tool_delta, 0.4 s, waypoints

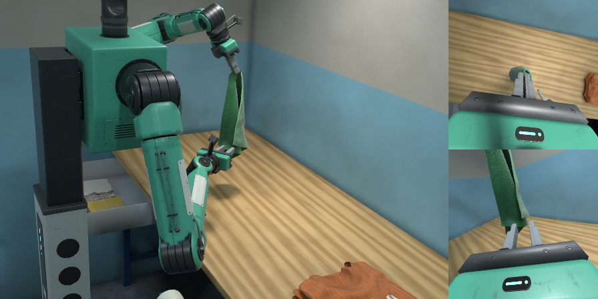R 51 660 1643, 43 0 90, 90 -1 -43, 25. L 65 407 1772, 44 87 22, 45 0 -89, 3. Base. Camera 1696, 2 37 93, 100 -6 0

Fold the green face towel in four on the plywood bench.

R501499503500500500499 L501498499500500500498 B500500500
